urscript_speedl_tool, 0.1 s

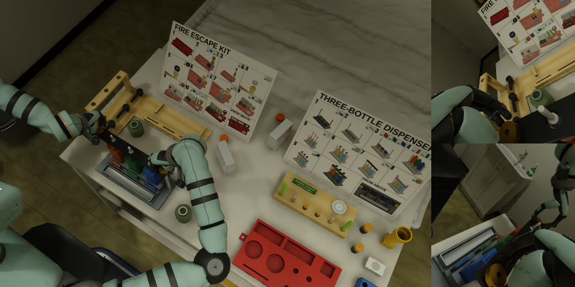R -160 1007 423, 0 100 0, -94 0 35, 32, tips 13 17 105, 20 61 106, 5 62 105. L -375 1008 562, 1 100 -1, -20 -1 -98, 32, tips 13 -17 104, 20 -61 105, 5 -62 106. Base. Camera 1192, 0 89 45, 100 0 0

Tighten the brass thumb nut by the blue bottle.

speedl(in_tool([-0.007, -0.004, -0.008, -0.05, 0.01, -1.05]), a=5) # right
rq_move(152) # right
set_thumb([0.000, 0.000, 0.000]) # right
set_index([0.000, 0.000, 0.000]) # right
set_middle([0.000, 0.000, 0.000]) # right
speedl(in_tool([0.003, -0.002, -0.005, 0.00, 0.00, -1.14]), a=5) # left
rq_move(153) # left
set_thumb([0.000, 0.000, 0.000]) # left
set_index([0.000, 0.000, 0.000]) # left
set_middle([0.000, 0.000, 0.000]) # left
set_base([0.000, 0.000, 0.00])
